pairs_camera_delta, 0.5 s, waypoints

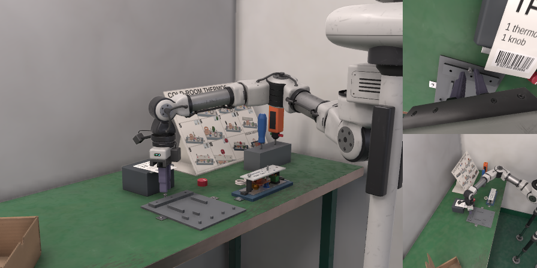R -103 149 1365, 2 98 20, 24 -20 95, 20. Base. Camera 1284, -1 -98 -21

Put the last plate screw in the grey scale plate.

position x=-1 y=+15 z=+5 | base forward=+0 left=+0 turn_left=+0.0
